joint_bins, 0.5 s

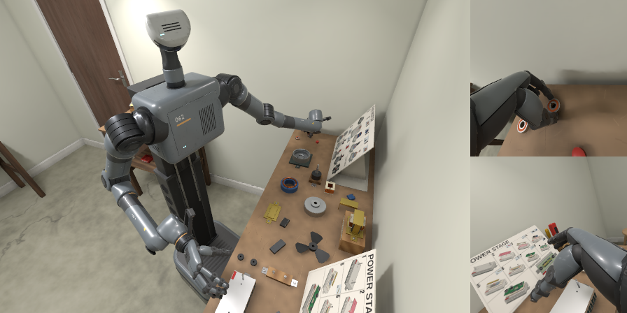R joints -38 14 2 121 -142 6 -137, 463 -241 211, 77 50 -39, 61 -76 22, 96, tips 17 -13 122, 29 106 123, 6 107 125, -18 107 121. L joints 4 41 33 36 -7 -70 108, 185 811 15, 6 8 -99, 83 -55 1, 15, tips 17 -24 123, 25 -67 124, 6 -44 71, -13 -41 62. Torso joints 779. Base. Camera 746 -434 897, -56 55 -62, 74 67 -7

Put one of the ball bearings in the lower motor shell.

128 129 128 128 129 127 129 255 128 128 128 128 128 128 128 128 128 128 128 128 119 124 136 153 127 113 123 0 128 128 128 128 128 128 128 128 125 128 128 125 128 128 128 128
